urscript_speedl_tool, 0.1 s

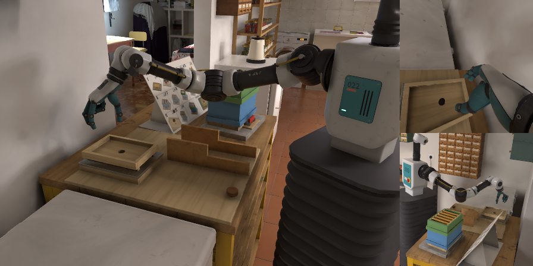R -306 391 930, 5 100 -1, -85 4 -53, 72, tips 15 3 124, 24 90 125, 6 90 125, -10 40 66, -22 39 60. Base. Camera 572, 1 42 91, 100 -1 0

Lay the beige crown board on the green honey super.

speedl(in_tool([0.034, 0.008, 0.073, -0.07, -0.02, -0.65]), a=5)
rq_move(65)
set_thumb([0.000, 0.000, 0.000])
set_index([0.000, 0.000, 0.000])
set_middle([0.000, 0.000, 0.000])
set_ring([0.000, 0.000, 0.000])
set_little([0.000, 0.000, 0.000])
set_base([0.000, 0.000, 0.00])
